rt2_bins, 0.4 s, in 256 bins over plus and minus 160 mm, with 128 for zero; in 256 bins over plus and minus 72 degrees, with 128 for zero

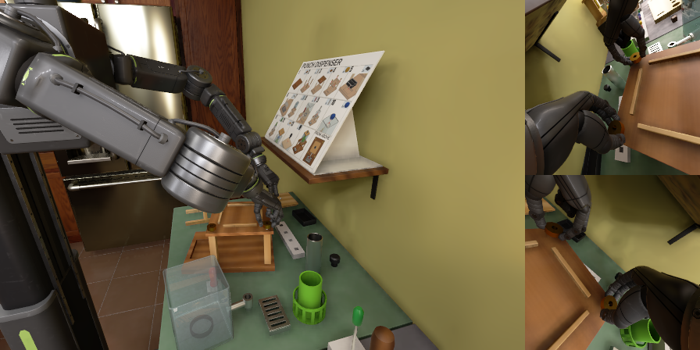R 483 -49 157, -8 0 -100, 100 -3 -8, 18, tips 13 24 104, 20 54 105, 4 56 105, -8 36 47, -18 34 43. L 526 102 157, -5 7 -100, -55 83 9, 19, tips 13 -23 104, 20 -55 105, 5 -56 105, -8 -36 47, -18 -35 43. Base. Camera 297 -662 549, 26 90 -36, 96 -29 -2

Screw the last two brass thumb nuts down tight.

0 127 128 129 128 128 129 186 127 112 133 129 137 130 128 138 131 128 128 128 128 128 128 128 128 128 128 128 129 184 128 143 133 129 120 130 128 120 131 128 128 128 128 128 128 128 128 128
